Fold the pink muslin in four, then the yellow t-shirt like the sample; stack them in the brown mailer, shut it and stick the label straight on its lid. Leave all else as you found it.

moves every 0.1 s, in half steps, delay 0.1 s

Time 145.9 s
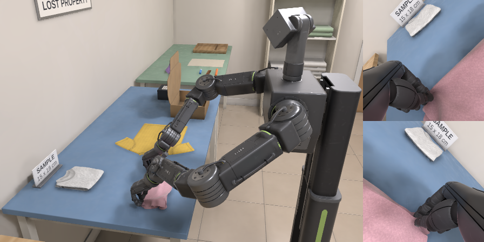C525 R459700547500600500402500518000t512535605i519542605m503542606r489538602l477540592e527617590 L456700494500600500598500481000t510459603i517463604m503460605r490462602l477460592e516632427

hold
Lt507471481i497517490
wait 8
R504490500 L504490500
R511478498501500502500 L507478500499500503500
R518462499500500504500 L512462497500500504500e499482487
R525450499501500506500 L517450497500500507500e500478481
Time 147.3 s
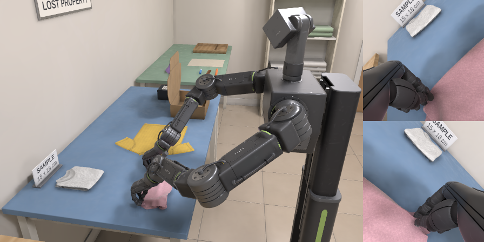C525 R460699547500600500402499518000t512535605i519542605m503542606r489538602l477540592e527616591 L456698494500600500598500481000t511457602i518463604m503461605r490462602l477460592e516631426

R530438499501500506500 L521440497500498507500e502476476
R535434496501500506500 L526436496501498509500e504476475
R539432495501500509500 L530434496502500508500
R542434496501500509500 L533434497502500508500i497517490
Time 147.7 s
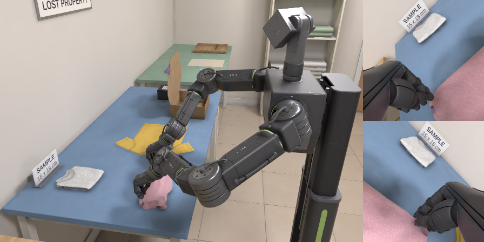C525 R464689546496600501402495518000t512535605i519542605m503542606r489538602l477540592e528610596 L459689493495600500598505482000t511456602i518463604m503460605r490462602l477460592e516627422

R546436496502500508500e513460530 L537436496501500506500t501507503i500496502m501498500r500496500l500496500
R548436495501500506500e511462522 L540436497500500507500
R551436495501500506500e512464523 L542438496501500509500
R551438495501500506500e513466522 L543438498501500509500t501497498i500502499m500501499e508482486
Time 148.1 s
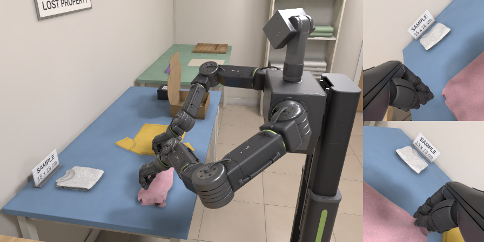C525 R471678545490599502402490518000t512535605i519542605m503542606r489538602l477540592e531603602 L465678493490600501598510482000t511459603i518460605m503459606r490459602l477457592e518624417

R554440496502500508500e514468520 L546440498501500506500t501500499i500501500m500501499e508480479
R554440496502500508500e513464518 L546440498501500506500t500503500i501499501m499500500
R555442495501500506500e511450510 L547440497501500506500
R555444495501500506500e508432498 L547444497501500506500t500504500i501498500e503472486
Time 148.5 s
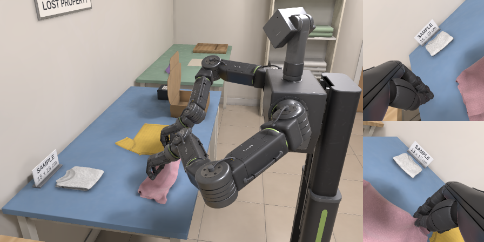C525 R480667545485599503403485518000t512535605i519542605m503542606r489538602l477540592e533597606 L472667492485599502597515482000t511459602i519460605m503458605r490458602l476456592e520620413

R554448496501500506500e507426491 L547448497501500506500t500503500e500464488
R549452496503500505500e507430489 L543454498501500506500e497454490
R540462497502500503500e507442489 L537462499t499501500i501497501e494450494
R530472499e506456490 L528472500499500503500t499500500e492452498
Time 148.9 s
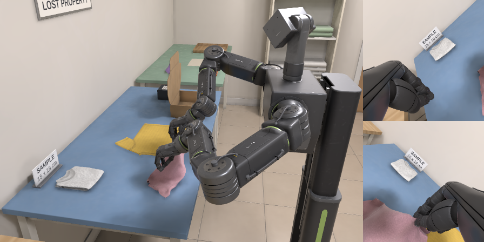C525 R489657544481598503404480518000t512535605i519542605m503542606r489538602l477540592e535586605 L480657492481598504597520483000t511460602i519461604m502459605r490458602l476456592e520614410

R519484500501500502500e503474493 L516482500i502497501e496466500
R510492501 Lt499501500
hold
L503498501i501497501
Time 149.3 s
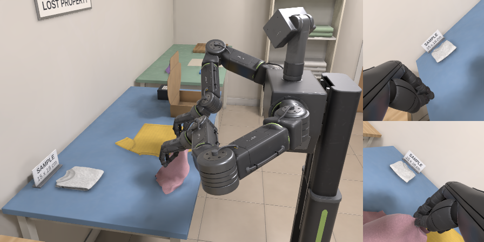C525 R493654544479598504404479517000t512535605i519542605m503542606r489538602l477540592e536580604 L483654491479598503596521483000t511460602i520461604m502459605r490458602l476456592e519608410

hold
hold
Lt498501499
Li502497501
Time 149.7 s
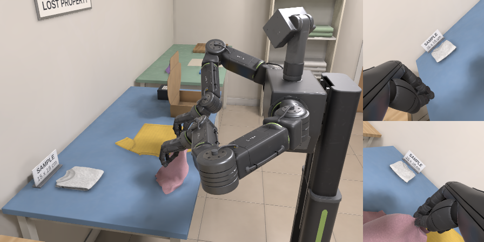C525 R493654544479598504404479517000t512535605i519542605m503542606r489538602l477540592e536580604 L483654491480598503596521483000t511460601i520461605m502459605r490458602l476456592e519608410

hold
Lt498501500
hold
hold
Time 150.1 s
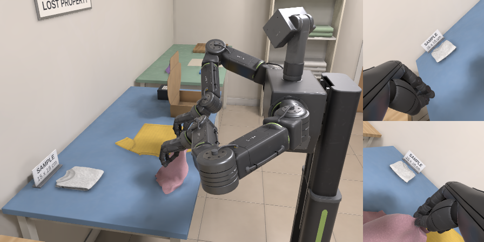C525 R493654544479598504404479517000t512535605i519542605m503542606r489538602l477540592e536580604 L483654491480598503596521483000t511460601i521460605m502459605r490458602l476456592e519608410

hold
Li500499500
hold
hold
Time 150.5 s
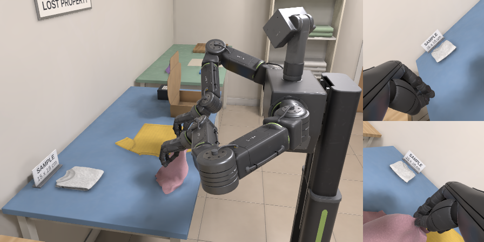C525 R493654544479598504404479517000t512535605i519542605m503542606r489538602l477540592e536580604 L483654491480598503596521483000t511460601i521460605m502459605r490458602l476456592e519608410

hold
hold
L501502497500506500500
L498506492500514500500t497506501i501493502m500495501r500496500l499496500
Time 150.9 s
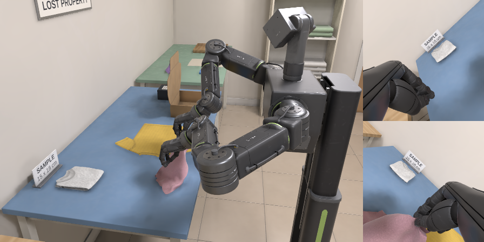C525 R493654544479598504404479517000t512535605i519542605m503542606r489538602l477540592e536580604 L483654491480598503596521483000t511460601i521461605m502459605r490458602l476456592e519608410

L495514484500522500500t497517502i502485504m499487502r500490500l499489501
L492518479501528502500t497525502i502477503m499482502r500481500l500482500
L490522476500534500500t500521501i500480501m500487499r500486500l501484500
L490524476500538500500t501511501i499491499m501489499r500491500l501491499
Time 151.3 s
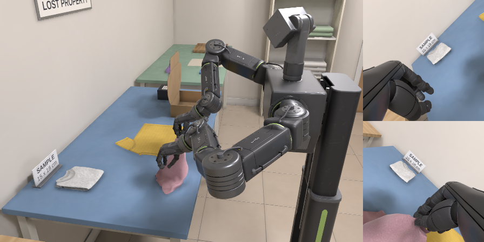C525 R493654544479598504404479517000t512535605i519542605m503542606r489538602l477540592e536580604 L482656489480598505594521472015t508475603i522448608m501447607r489448602l475445593e524608405

L490526476500542500500t502504500i499492498r500495500l501495499
L492526479503542501500i498497499m501496500
L494526482503542501500t502500501i498498499
L496526486503542501500
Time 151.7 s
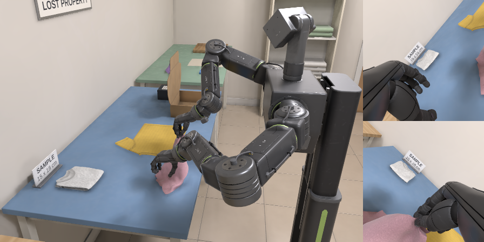C525 R493654544479598504404479517000t512535605i519542605m503542606r489538602l477540592e536580604 L480661485482598510584520450037t510486603i520435607m503437606r489437602l477435592e531607398

L498526489501542502500t501499501
L500526493503542501500t501499500i499500499
L501526495504542502500e495482503
L501528495504542502500t501499500i499501499
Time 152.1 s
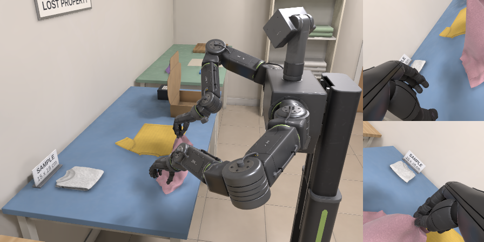C525 R493654544479598504404479517000t512535605i519542605m503542606r489538602l477540592e536580604 L479666483485598515568521430037t511485604i519436606m503436606r489437602l477435592e534607396

L500528496504542502500e479472512
L500526496504540502500e479484515
L496524498502536503500
L497522499502534503500
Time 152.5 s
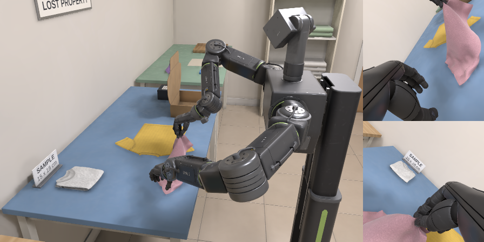C525 R493654544479598504404479517000t512535605i519542605m503542606r489538602l477540592e536580604 L480671483489597521548524415035t512484604i518437605m503436606r489437602l477435592e532603397

L501518502504528502500
L504512502504522502500
L504506500503514501500
hold
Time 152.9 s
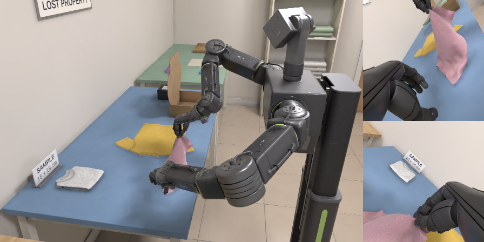C525 R493654544479598504404479517000t512535605i519542605m503542606r489538602l477540592e536580604 L479675482492597524532526409035t512484604i518437605m503436606r489437602l477435592e531608398

L504500502500502500500
hold
hold
R499500505 L503498501
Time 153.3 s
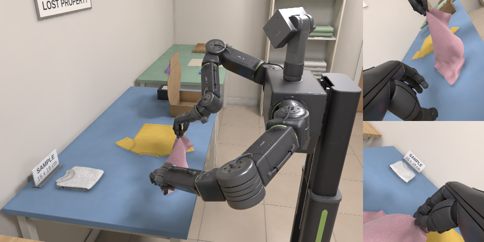C525 R493654544479598504404479517000t512535605i519542605m503542606r489538602l477540592e536580604 L479675482492597525529526408035t512484604i518437605m503436606r489437602l477435592e531609398

R493504511499500498500
R487508517
R483510522498500497500
R477512528500502496500
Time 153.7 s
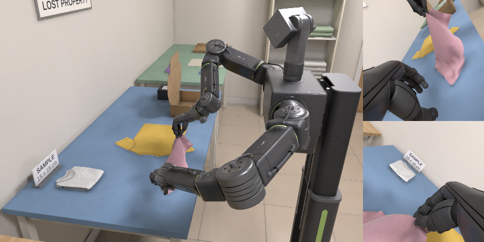C525 R491655545480598504404480517000t512535605i519542605m503542606r489538602l477540592e536580605 L479675482492597525529526408035t512484604i518437605m503436606r489437602l477435592e531609398

R472516531500502496500
R466520529500502496500e503508510
R461522528498500497500e501510506
R457522526498500497500
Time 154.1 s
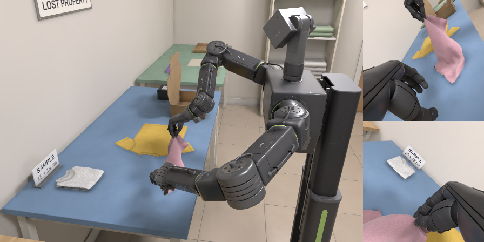C525 R486658550483599503403483518000t512535605i519542605m503542606r489538602l477540592e538582608 L479675482492597525529526408035t512484604i518437605m503436606r489437602l477435592e531609398

R454524525499500494500
R454526525e495528503
R453528523500500496500e494540506
R455528522498500497500
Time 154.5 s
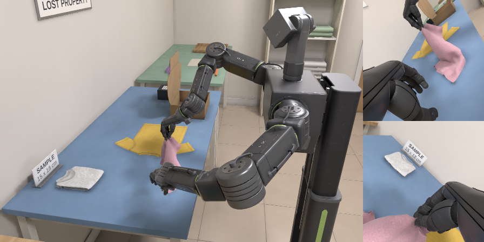C525 R478662554487599503403487518000t512535605i519542605m503542606r489538602l477540592e537585608 L479675482492597525529526408035t512484604i518437605m503436606r489437602l477435592e531609398

R456530519497500495500
R456532517
R457534514500500496500
R458534516500500496500
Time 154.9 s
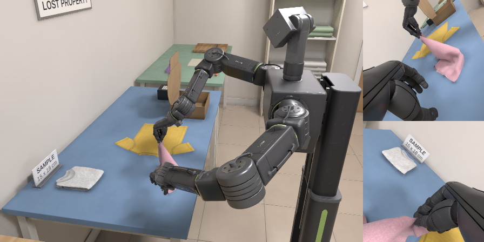C525 R470668557490600501402490518000t511535605i519542605m503542606r489538602l477540592e536590608 L479675482492597525529526408035t512484604i518437605m503436606r489437602l477435592e531608398

R459536513500500496500
R462538514498500497500
R462540511498500497500e482524474
R462542511500500496500e480528470 Le497498502
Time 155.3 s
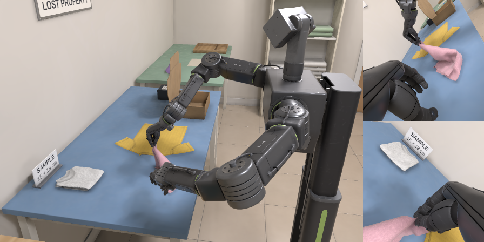C525 R462674560494600501402494518000t511535605i519542605m503542606r489538602l477540592e533595605 L479675482492597525529526408035t512484604i518437605m503436606r489437602l477435592e531608398

R462542511e482538474
R462540511501500497500e487548478
R464542510499500498500e488548477
R464542510499500498500e488544472
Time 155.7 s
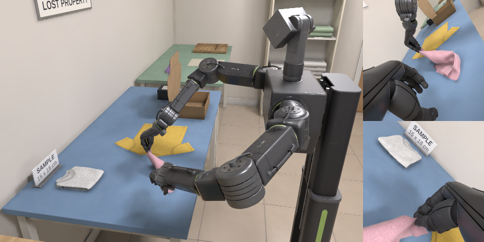C525 R455682562497600501402497518000t511536605i519542605m503542606r489538602l477540592e530601600 L479675482492597525529526408035t512484604i518437605m503436606r489437602l477435592e531608398

R464542510499500498500
R466540509499500498500
R469536507499500498500
R474532506
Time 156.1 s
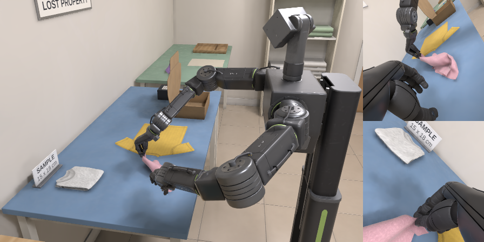C525 R448690563499600500402499518000t511536605i519542605m503542606r489538602l477540592e527608595 L479675482492597525529526408035t512484604i518437605m503436606r489437602l477435592e531608398

R479528503
R483522503500500500500
R489516504
R495510503
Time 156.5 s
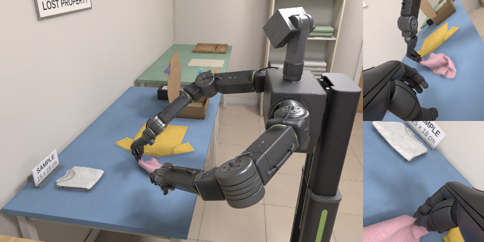C525 R444695564500600500402500518000t511536605i519542605m503542606r489538602l477540592e526614590 L479675482492597525529526408035t512484604i518437605m503436606r489437602l477435592e531608398

hold
hold
R503498501
hold
Rt506536478
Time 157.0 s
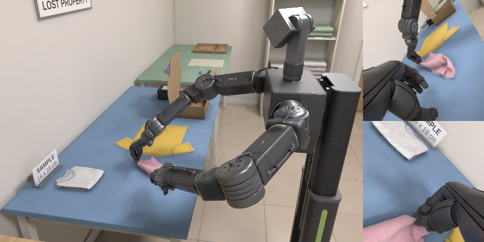C525 R443697564500600500402500518000t511536605i519542605m503542606r489538602l477540592e526615588 L479675482492597525529526408035t512484604i518437605m503436606r489437602l477435592e531608398

Rt505526486i498487493m501495496r500505501l499504500
R501496502t502504497i499503499m501507499r500510501l499511501
Rt502487500i500514500m501514499r499515501l499520501
R501494502t502483500i501516500m500514499r500515500l500515500
R500494500t502483501i500513500m500510500l501507499
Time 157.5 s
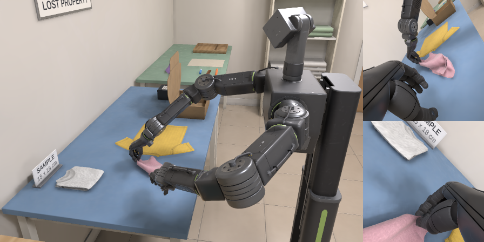C525 R442696564500600500402500518001t511535604i517547605m503549605r489548603l475551593e526615588 L479675482492597525529526408035t512484604i518437605m503436606r489437602l477435592e531608398

Rt500493500i500505500m500504500l502503499
R498496501
Ri500499500
R501496502t500501500
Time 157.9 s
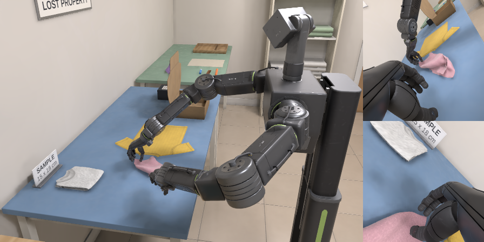C525 R442696564500600500402500518026t513520604i518559605m503559605r489558602l477560592e526615588 L479675482492597525529526408035t512484604i518437605m503436606r489437602l477435592e531608398

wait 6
R504498502
hold
hold
hold
R505476504499502498500
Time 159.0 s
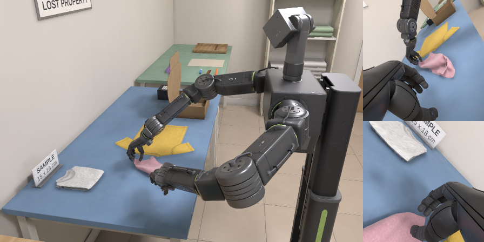C525 R442696564500600500402500518025t513521604i518558605m504559605r489558602l477560592e526615588 L479675482492597525529526408035t512484604i518437605m503436606r489437602l477435592e531608398

R510452508
R515430514500498500500e508446537
R527424519500492500500e511438547
R553428522500486500500
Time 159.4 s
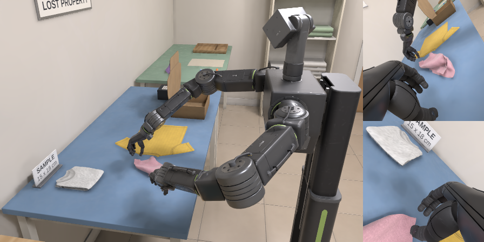C525 R443687566500600500402500518025t513521604i518558605m504559605r489558602l477560592e526610592 L479675482492597525529526408035t512484604i518437605m503436606r489437602l477435592e531608398

R581438522499480498500
R604454518499476498500
R615470513499472498500
R618486507501470497500e560478574
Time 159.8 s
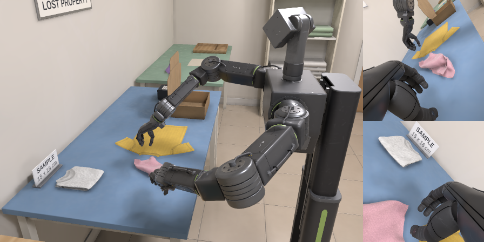C525 R456677569499600500400499506025t513521604i518558605m504559605r489558602l477560592e533599606 L479675482492597525529526408035t512484604i518437605m503436606r489437602l477435592e531608398

R613498503501468497500e559486565
R597504498499472498500e546492547
R577508496498478497500
R549506496498486497500
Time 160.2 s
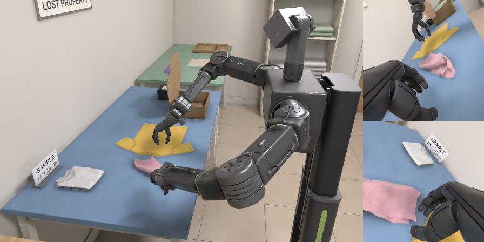C525 R474676570499600501401499488025t513521604i518558605m504559605r489558602l477560592e544596618 L479675482492597525529526408035t512484604i518437605m503436606r489437602l477435592e531608398

hold
hold
hold
hold
